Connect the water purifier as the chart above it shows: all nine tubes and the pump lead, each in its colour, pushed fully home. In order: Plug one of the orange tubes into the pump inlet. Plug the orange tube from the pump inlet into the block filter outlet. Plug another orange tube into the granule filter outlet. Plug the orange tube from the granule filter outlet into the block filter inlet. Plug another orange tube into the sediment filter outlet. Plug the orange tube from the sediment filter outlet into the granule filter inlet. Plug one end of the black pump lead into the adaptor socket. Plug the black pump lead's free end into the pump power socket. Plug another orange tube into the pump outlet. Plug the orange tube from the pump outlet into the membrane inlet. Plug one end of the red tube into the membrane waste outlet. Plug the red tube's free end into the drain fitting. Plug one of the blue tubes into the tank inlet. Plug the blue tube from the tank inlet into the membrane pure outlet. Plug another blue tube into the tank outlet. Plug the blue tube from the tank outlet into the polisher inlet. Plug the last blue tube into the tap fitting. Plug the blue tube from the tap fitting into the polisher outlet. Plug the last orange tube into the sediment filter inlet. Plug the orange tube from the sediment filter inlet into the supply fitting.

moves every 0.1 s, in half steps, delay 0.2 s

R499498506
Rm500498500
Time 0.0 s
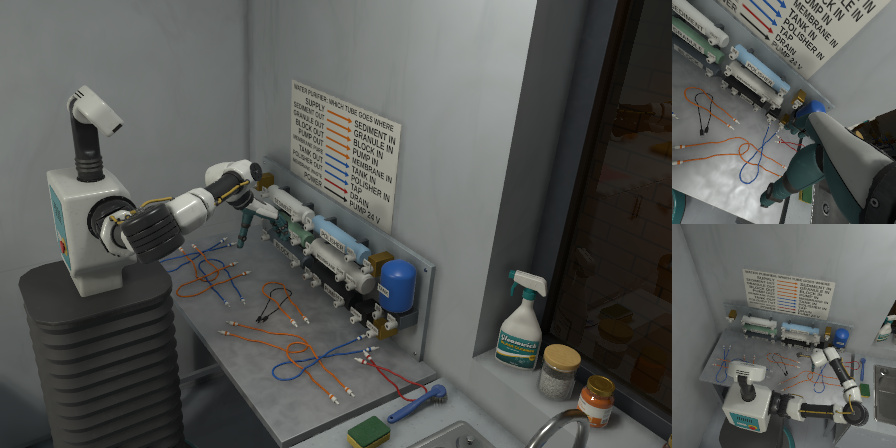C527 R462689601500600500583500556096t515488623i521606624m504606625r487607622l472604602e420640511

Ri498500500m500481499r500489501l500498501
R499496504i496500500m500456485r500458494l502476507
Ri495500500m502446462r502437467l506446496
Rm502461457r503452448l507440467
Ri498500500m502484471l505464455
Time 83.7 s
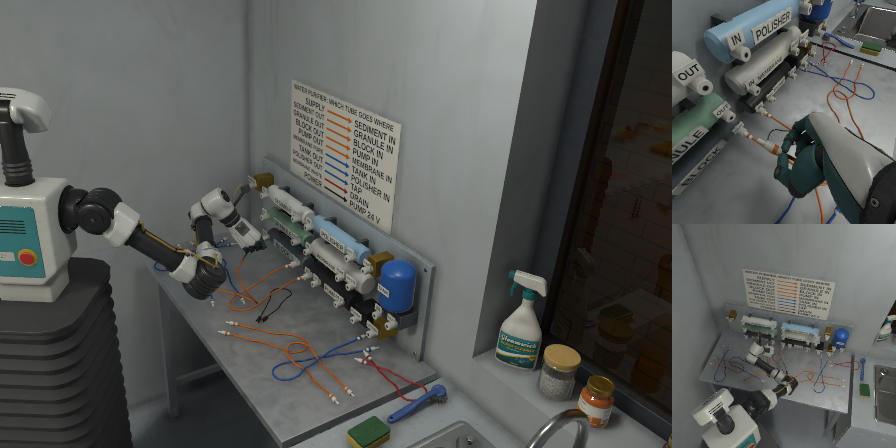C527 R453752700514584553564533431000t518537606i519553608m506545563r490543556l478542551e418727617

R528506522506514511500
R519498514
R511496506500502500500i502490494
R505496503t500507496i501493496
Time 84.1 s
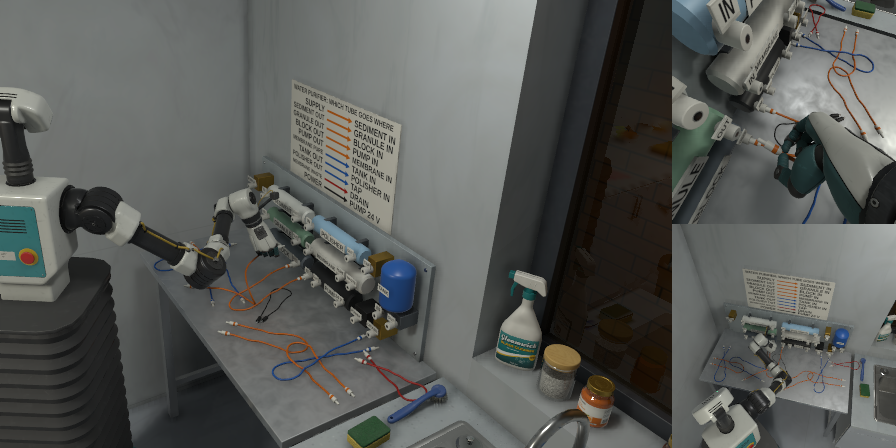C527 R460755706512583554551541425000t518537606i519553608m506545563r490543556l478542551e416726625

R502494502500500498500t500505497i501495497
hold
hold
hold
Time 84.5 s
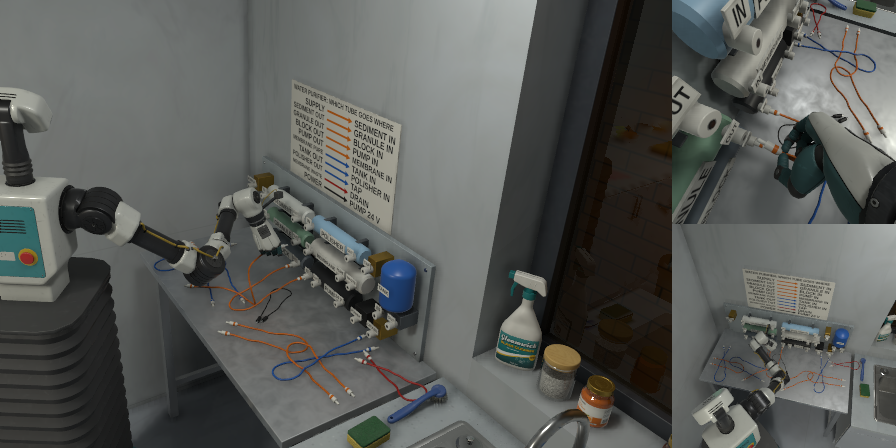C527 R461755707513583554551541424000t518537606i519553608m506545563r490543556l478542551e416726627

R501494506
R505492515
R509492516
R512496511
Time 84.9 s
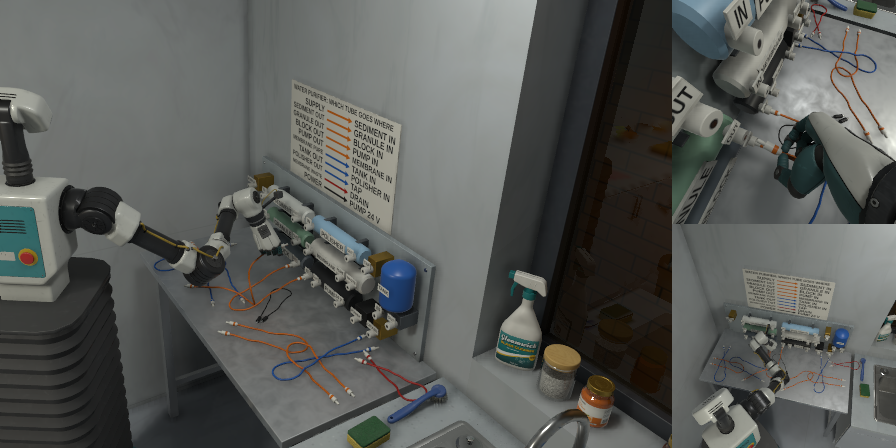C527 R462755708513583554551541425000t518537606i519553608m506545563r490543556l478542551e415727629

R511496506
R509494504
R508494502
R506496501
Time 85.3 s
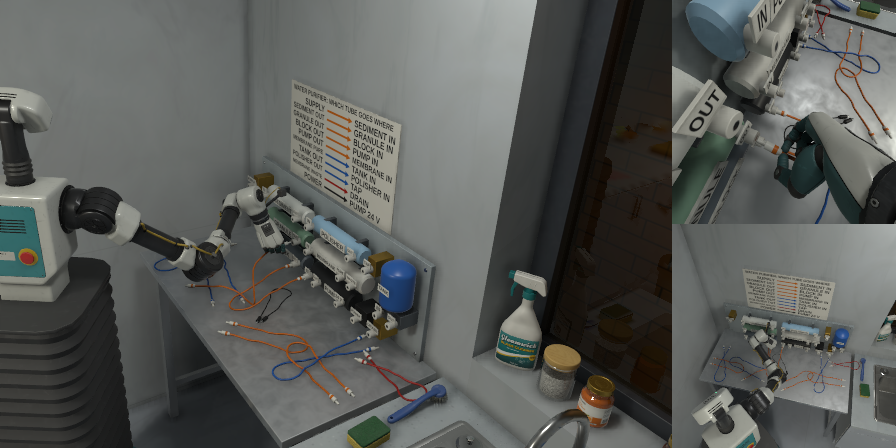C527 R465755710512583554551541425000t518537606i519553608m506545563r490543556l478542551e413726633

R505494503t500507497i501493496
Rt501508496i502492495
Rt501509496i502491495
Rt502510495i502490494
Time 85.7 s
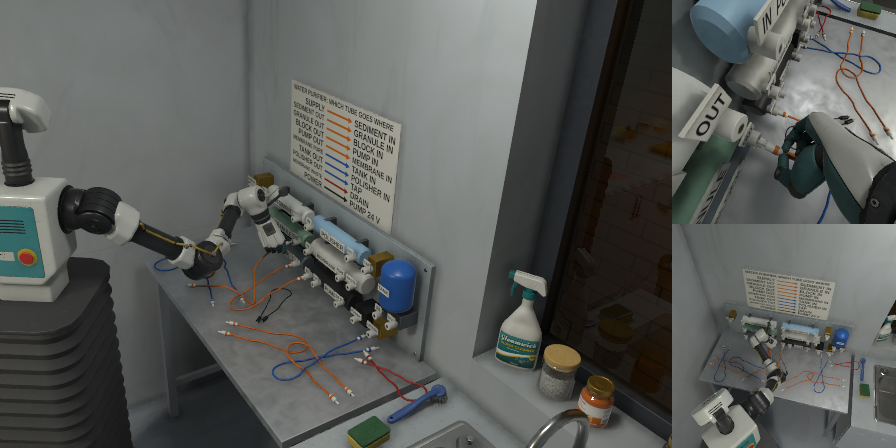C527 R465755711512584554551541425000t517537606i519553608m506545563r490543556l478542551e413726633

Rt502511494i500489493
hold
hold
R504492499
